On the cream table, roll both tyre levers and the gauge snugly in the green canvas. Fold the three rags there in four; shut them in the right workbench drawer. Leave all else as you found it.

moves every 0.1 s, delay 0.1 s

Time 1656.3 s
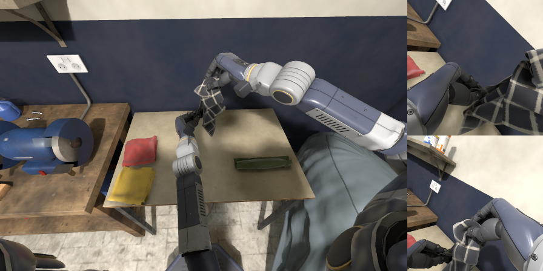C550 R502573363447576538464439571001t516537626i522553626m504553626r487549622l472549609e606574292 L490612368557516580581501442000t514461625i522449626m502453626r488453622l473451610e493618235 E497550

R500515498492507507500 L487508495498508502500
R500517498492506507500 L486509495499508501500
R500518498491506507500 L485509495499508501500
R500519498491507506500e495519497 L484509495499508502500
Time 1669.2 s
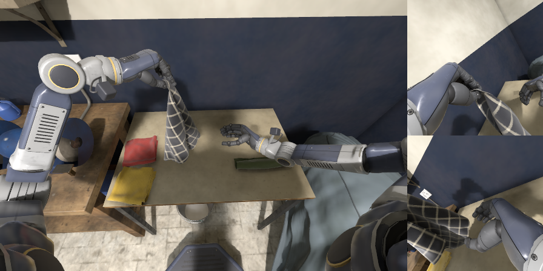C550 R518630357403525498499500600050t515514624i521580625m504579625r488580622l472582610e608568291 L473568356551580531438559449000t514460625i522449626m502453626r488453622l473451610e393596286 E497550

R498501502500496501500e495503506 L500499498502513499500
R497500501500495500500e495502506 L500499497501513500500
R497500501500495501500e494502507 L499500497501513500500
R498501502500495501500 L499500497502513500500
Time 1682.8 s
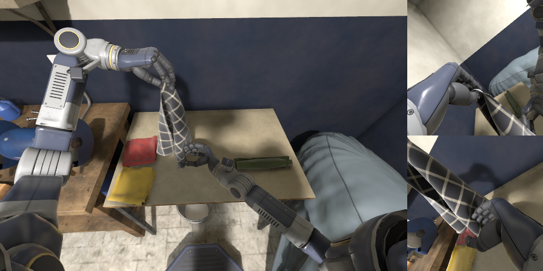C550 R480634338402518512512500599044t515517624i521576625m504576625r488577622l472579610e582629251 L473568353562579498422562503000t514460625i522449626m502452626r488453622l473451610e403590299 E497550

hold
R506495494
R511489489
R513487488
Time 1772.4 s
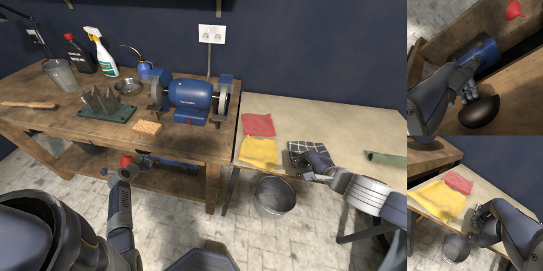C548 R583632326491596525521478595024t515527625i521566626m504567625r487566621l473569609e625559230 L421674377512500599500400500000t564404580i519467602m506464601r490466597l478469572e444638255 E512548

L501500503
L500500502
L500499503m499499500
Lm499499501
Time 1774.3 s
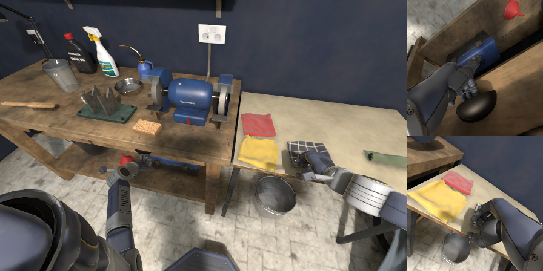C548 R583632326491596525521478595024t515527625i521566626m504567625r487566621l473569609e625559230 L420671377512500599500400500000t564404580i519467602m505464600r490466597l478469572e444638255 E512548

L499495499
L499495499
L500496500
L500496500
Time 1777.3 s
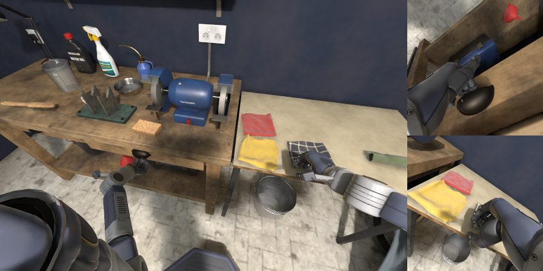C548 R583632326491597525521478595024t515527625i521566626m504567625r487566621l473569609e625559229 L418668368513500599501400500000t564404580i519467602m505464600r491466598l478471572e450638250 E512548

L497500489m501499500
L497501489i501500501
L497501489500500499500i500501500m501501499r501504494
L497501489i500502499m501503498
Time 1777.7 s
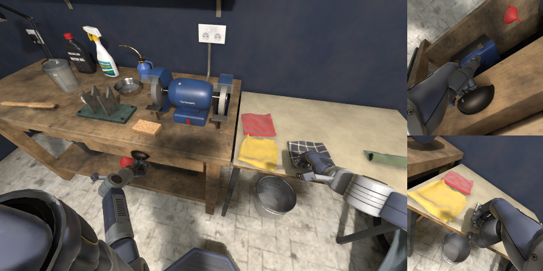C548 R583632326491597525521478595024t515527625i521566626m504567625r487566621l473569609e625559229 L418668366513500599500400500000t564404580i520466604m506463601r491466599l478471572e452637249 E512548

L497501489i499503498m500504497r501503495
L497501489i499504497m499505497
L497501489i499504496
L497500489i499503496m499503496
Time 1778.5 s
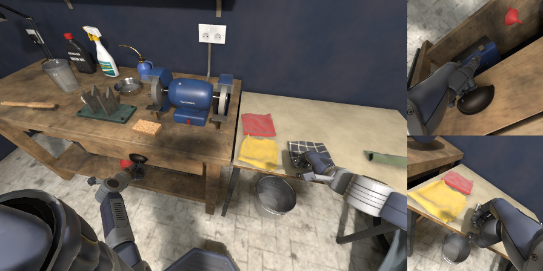C548 R583632326491597525521478595024t515527625i521566626m504567625r487566621l473569609e625559229 L417668363513500599500400500000t564404580i519467602m505464600r492466598l478471572e454637247 E512548

Li501499500
L497501490
L496502483i499501500m500502499
L495502478i499503499m500504499r501503495
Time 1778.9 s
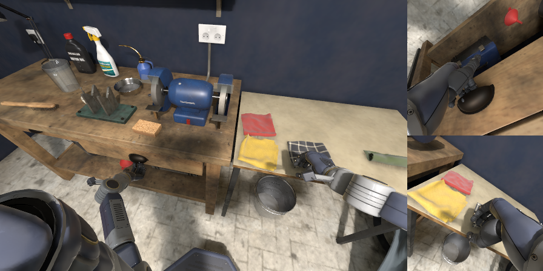C548 R583632326491597525521478595024t515527625i521566626m504567625r487566621l473569609e625559229 L417668361513500599500400500000t564404580i520465603m506461602r491466599l478471572e456637246 E512548

L495502477i499504498m500504499
L495501478i499504496m500504499
L495501479i499504495m500505497
L496502479m500504496
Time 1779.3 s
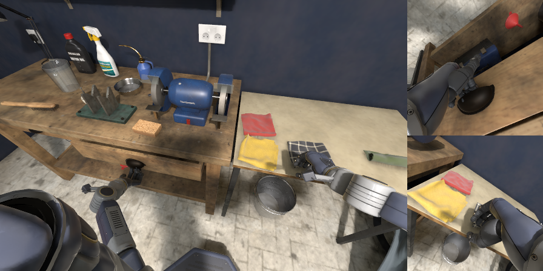C548 R583632326491597525521478595024t515527625i521566626m504567625r487566621l473569609e625559229 L415668353513500599500400500000t564404580i519468602m505466601r492466598l478471572e460636244 E512548

L496501478i500502496m500502496
L496501478m500499498
L496501478i501500498m500497500
L496502478i501500499m500496501
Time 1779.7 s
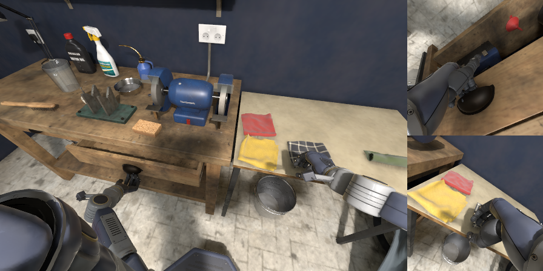C548 R583632326491597525521478595024t515527625i521566626m504567625r487566621l473569609e625559229 L414668347513500599500400500000t564404580i519467602m505465601r492466598l478471572e464635242 E512548

L496502478i501500499m500496501r501503496
L496502478i500501500m500497500
L496502478m500500499
L496503478m500503497
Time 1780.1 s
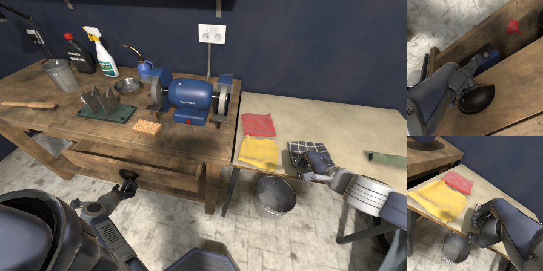C548 R583632326491597525521478595024t515527625i521566626m504567625r487566621l473569609e625559229 L412668339513500599500400500000t564404580i520466603m505461602r492466599l478471572e468634241 E512548

L496503478i499502498m500505498
L496502477i499502498
L496502477i499502497m500504498
L496502478m500504497
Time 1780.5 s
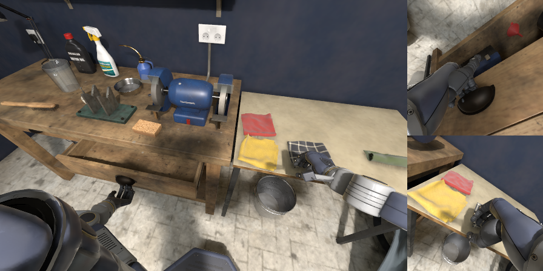C548 R583632326491597525521478595024t515527625i521566626m504567625r487566621l473569609e625559229 L410668333513500599500400500000t564404580i519467603m505465601r492467599l478471572e470633240 E512548

L497502478e509497503
L497502478i500501497m500502496
L497502478i501501498m500500497
L497502477i501500498m501498499
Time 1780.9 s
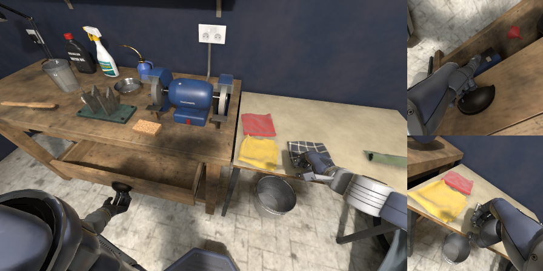C548 R583632326491597525521478595024t515527625i521566626m504567625r487566621l473569609e625560229 L409669325513500599500400500000t564404580i520467602m505465600r492467598l478471572e473632241 E512548

L497502477i501500499m501497500
L497503477i501500500m500497500
L496503478i500501500
L496503478i499501500m499500499
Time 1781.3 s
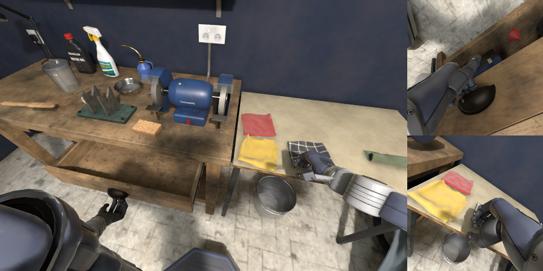C548 R583632326491597525521478595024t515527625i521566626m504567625r487566621l473569609e625560229 L407669319513500599500400500000t564404580i520466603m506462601r492467598l478471572e475631242 E512548

L497503478i499502500m499503498r501503495
L498502483i499502499m499504498r501502496
L499502489i499502498m500504499
Lm501504498
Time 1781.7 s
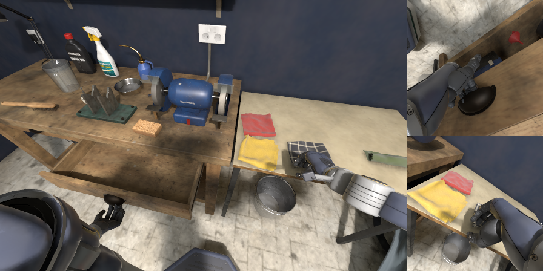C548 R583632326491597525521478595024t515527625i521566626m504567625r487566621l473569609e625560229 L406669314513500599500400500000t564404580i519467603m505465601r492467598l478471572e475631242 E512548

Li499501498m501504498
Li500500498m501503497
L499502493i501499499m501500497
L499502490i501498499m501498499
L498502488m500496500
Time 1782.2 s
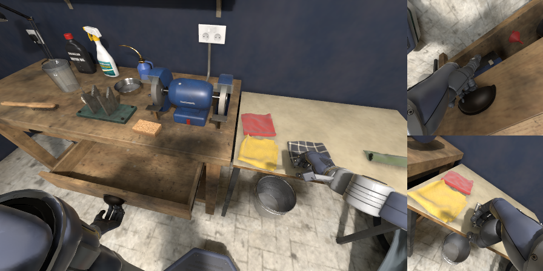C548 R583632326491597525521478595024t515527625i521566626m504567625r487566621l473569609e625560229 L406669314513500599500400500000t564404580i520466603m506465601r492467599l478471572e475631242 E512548

L498502488i501500499m499496500
L498502488i500502499
L498502488i500504499m499500499
L498503488m499503498
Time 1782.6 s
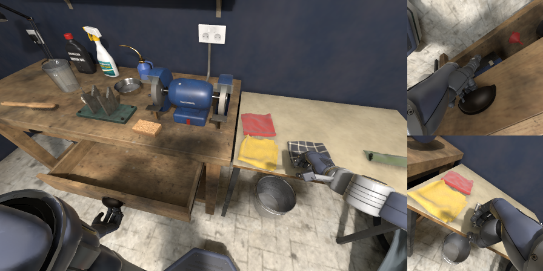C548 R583632326491597525521478595024t515527625i521566626m504567625r487566621l473569609e625560229 L406669311513500599500400500000t564404580i520466603m505461602r492467599l478471572e475631242 E512548

L498502488i499504499m500505498
L499502488i499504498r500502496
L499502489i499503497m501504498
L498502489i499501497m501504497
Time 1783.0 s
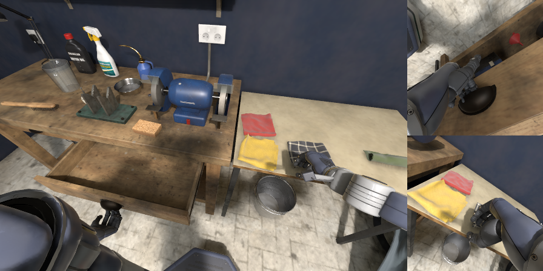C548 R583632326491597525521478595024t515527625i521566626m504567625r487566621l473569609e625560229 L405669309513500599500400500000t564404580i519469603m505465601r492467599l478471572e476631243 E512548

L498502488i500498500m501503496
L498502488i500496501m501502496
L498502488i501496501m501500498
L498502488i501497500m500498499
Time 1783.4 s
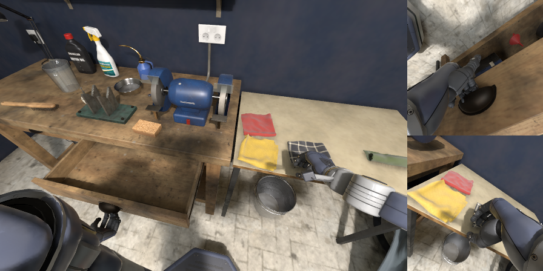C548 R583632326491597525521478595024t515527625i521566626m504567625r487566621l473569609e625560229 L405669306513500599500400500000t564404580i519465604m506465601r491467599l478471572e475631243 E512548

L498502488i501500499m499497499
L498502488i501503498m499497499
L499502488i500505497m499499498
L499502488i500504498m499502497
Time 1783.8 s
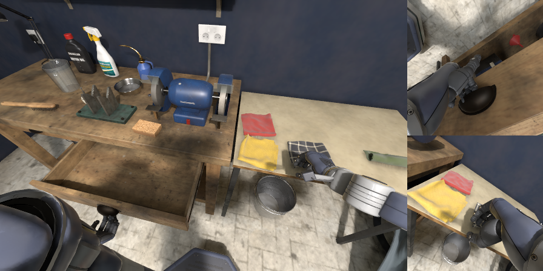C548 R583632326491597525521478595024t515527625i521566626m504567625r487566621l473569609e625560229 L404669304513500599500400500000t564404580i520465603m505462601r491467599l478471572e475632244 E512548

L498502488i499504498m500504497
L499502489i499504497m501504498
L499502489i499504497m501504498
L499502488i499503497m501504498
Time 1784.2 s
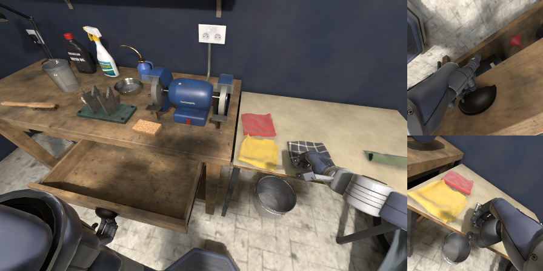C548 R583632326491597525521478595024t515527625i521566626m504567625r487566621l473569609e625560229 L404669302513500599500400500000t564404580i519468603m505464601r491467599l478471572e475632244 E512548

L498501488i499502497m501504497
L498501488i499500498
L499502488i500498499m501501496
L499502488i501498500m500500498
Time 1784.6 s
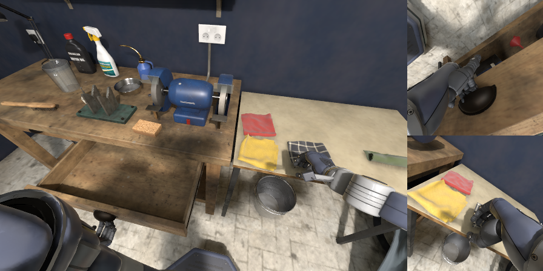C548 R583632326491597525521478595024t515527625i521566626m504567625r487566621l473569609e625560229 L403669299513500599500400500000t564404580i519467602m506466601r491467598l478471572e475632245 E512548

L499502488i501498500m499498499
L498502488m499497499
L498502489i501501499m499497500
L499502491i500503499m499499499
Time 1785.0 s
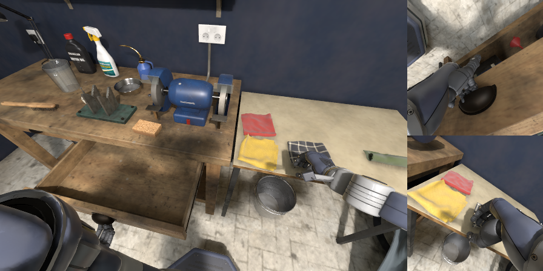C548 R583632326491597525521478595024t515527625i521566626m504567625r487566621l473569609e625560229 L402669297513500599500400500000t564404580i520465603m505462601r491467599l478471572e474632245 E512548

Li500504499m500501498
Li499504499m500504497
Li499504497m501505497
R498499500t500494500i500506500m500505500r500506500l500505500 Li499503496
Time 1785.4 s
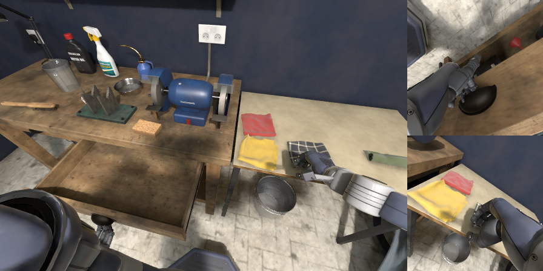C548 R583632326491597525521478595024t515527625i521566626m504567625r487566621l473569609e625560229 L403669296513500599500400500000t564404580i519468603m505464601r491467599l478471572e474632245 E512548

R492500502500501499500t500486500i500514500m500514500r500512501l500514500 L500503494i499502497m501505497
R487501505500502498500t500478500i500521500m500517501r500519501l500518500 L500504495i499500498m501504497
R485502506500502498500t500474500i500525500m500523501r500525500l500523496 L500504495i500498499m501502497
R485502506500502498500m500519500r500520499 L500504495i501497500m501500498
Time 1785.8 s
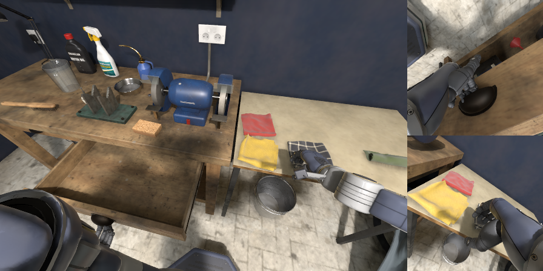C548 R578633329494597525523477595065t515506625i521588626m504585626r487586622l472589609e625564235 L403669297513500599500400500000t564404580i519468602m506467600r492467598l478471572e474632245 E512548

R485502506500502498500 L499505495i501497501m500497499r500502497
R485502506500502499500 L499505495m499496501
R486502506500502499500e497506521 L499505496i501500501m499496501
R485502507500502498500e495506525 L500505496i500502500m499497501
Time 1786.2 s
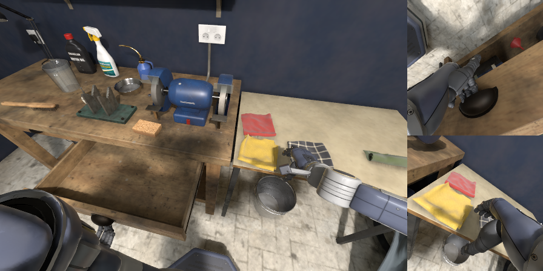C548 R572634332496597524525477594086t515496625i521597626m504597625r487598621l472598606e624568243 L402670297513500599500400500000t564404580i520465603m506463601r491468598l478471572e474632245 E512548

R482505509499502497500 L500506496m499500500
R478508511499503498500 L500506497501500500500m500502499
R477509512499503498500 L500506499
R478509512499503498500 L500506499m501502500
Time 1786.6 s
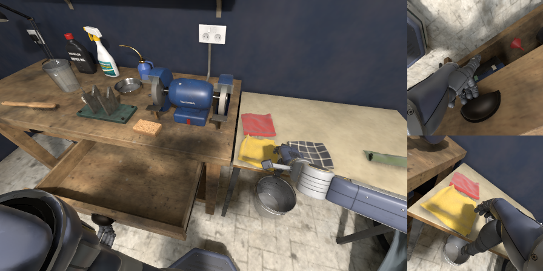C548 R563638338501597522529478593086t515496625i521597626m504598625r487598621l472598606e620575257 L403673296512499599500400499000t564404580i520467603m505463600r492469595l478471572e474632246 E512548

R478509512499503498500e484512532 L500506499
R477509512499502498500e482510532 L500506499m500501500
R477509511499502498500e480511530 L499506500
R481508509499503498500e481511525 L499505498
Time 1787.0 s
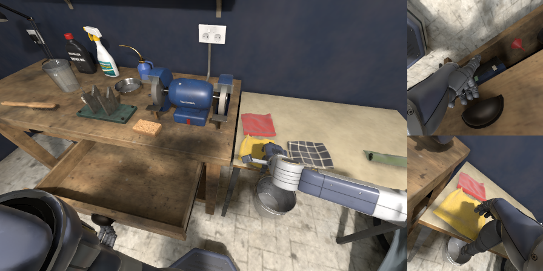C548 R555642342504598521531479593086t515496625i521597626m504598625r487598621l472598606e612580271 L403675296513499599500400499000t564404580i520467603m505464601r492469595l478471572e474633246 E512548

R488508506 L497503493
R494507502500501499500 L494501489
R497507500 L493500488
R498507500 L493499488
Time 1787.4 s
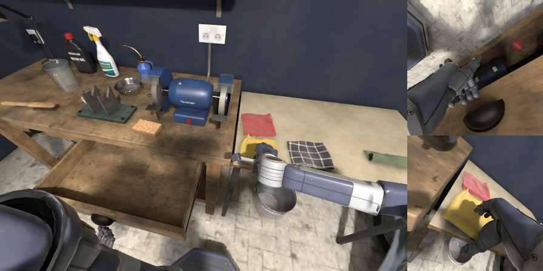C548 R551646344506598520533479592086t515496625i521597626m504598625r487598621l472598606e608583275 L400676292513499599500400499000t564404580i520467603m505464601r492469595l478471572e471634247 E512548

R497508501500501499500 L493500488
R497508501 L493500488
R497507501 L493500488
R497506500 L494500490
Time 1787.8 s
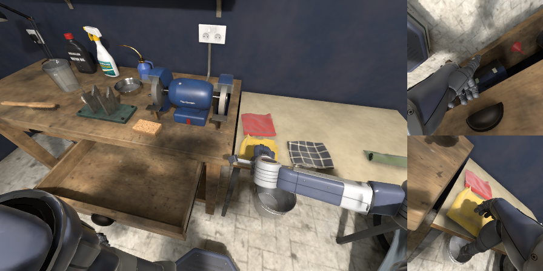C548 R550649345507598520534479592086t515496625i521597626m504598625r487598621l472598606e606586276 L398676287513499599500400499000t564404580i520467603m505464601r492469595l478471572e468635249 E512548

L496500494
hold
hold
hold
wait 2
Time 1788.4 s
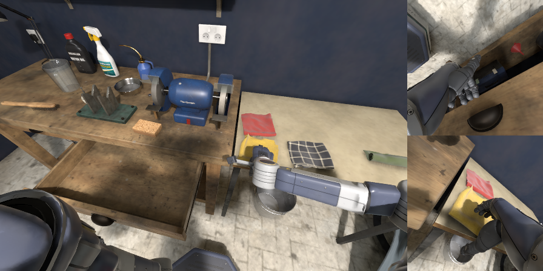C548 R550650345507598520534479592086t515496625i521597626m504598625r487598621l472598606e606587276 L397676286513499599500400499000t564404580i520467603m505464601r492469595l478471572e466635250 E512548

L501499499
hold
hold
R500502500
R500505500500501500500
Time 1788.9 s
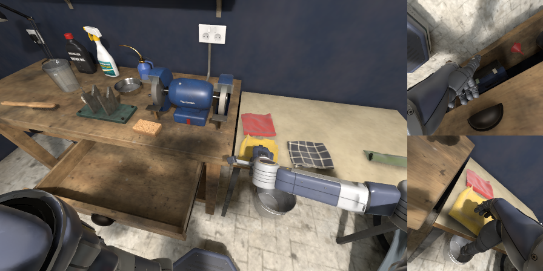C548 R550650345507598520534479592086t515496625i521597626m504598625r487598621l472598606e606587276 L397676286513499599500400499000t564404580i520467603m505464601r492469595l478471572e467635250 E512548

R500506500e498499503
R500505499e498500502
hold
R500501499
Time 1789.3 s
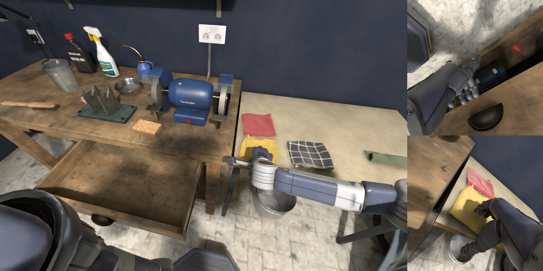C548 R550653345507598519534479592086t515496625i521597626m504598625r487598621l472598606e605587277 L397676286513499599500400499000t564404580i520467603m505464601r492469595l478471572e467635250 E512548

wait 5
R500500499
hold
hold
hold
hold
R500500499
R500501499
R500501499500500499500
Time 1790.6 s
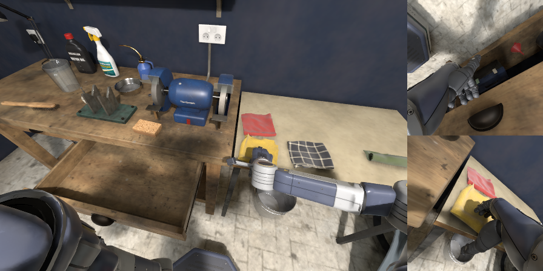C548 R550653345507598519534479592086t515496625i521597626m504598625r487598621l472598606e605588277 L397676286513499599500400499000t564404580i520467603m505464601r492469595l478471572e467635250 E512548

R500501499
hold
R500501500
R500501497500499500500m500499500
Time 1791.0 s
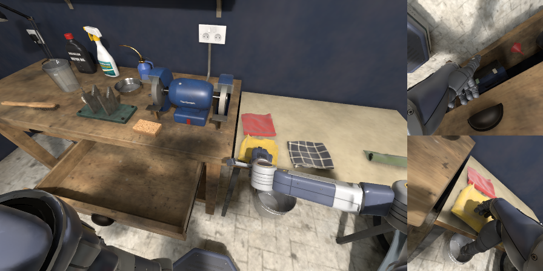C548 R550653345508598520534479592086t515496625i521597626m504598625r487598621l472598606e605588277 L397676286513499599500400499000t564404580i520467603m505464601r492469595l478471572e467635250 E512548

R501501493500498500500i500500499
R502501490500497500500
R501501489499497501500
R501501489499498501500
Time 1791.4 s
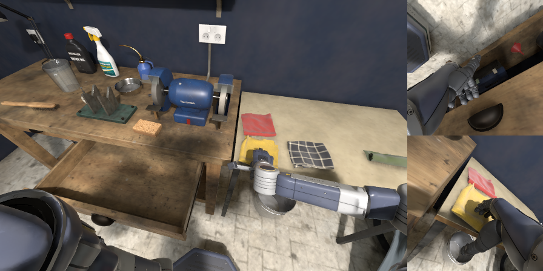C548 R551654342507598520530479593088t515496625i521598625m504599625r487598621l472598606e607588274 L397676286513499599500400499000t564404580i520467603m505464601r492469595l478471572e467635250 E512548

R502501489500498500500
R502501489500497500500m500496501
R501501489499497500500i500499501
R501501489499497500500
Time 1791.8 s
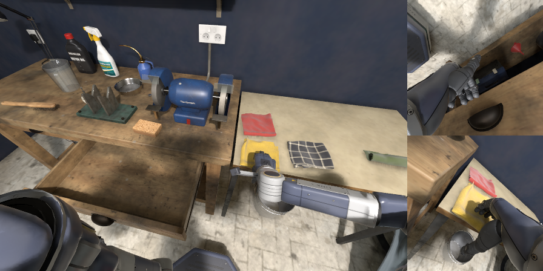C548 R551654338507598521527478594088t515496625i521598625m504600625r487598621l472598606e610587271 L397676286513499599500400499000t564404580i520467603m505464601r492469595l478471572e467635250 E512548

R501501489m500495500
R502502489499498501500
R502501489499497501500m500495500
R502501488499497500500m500495501
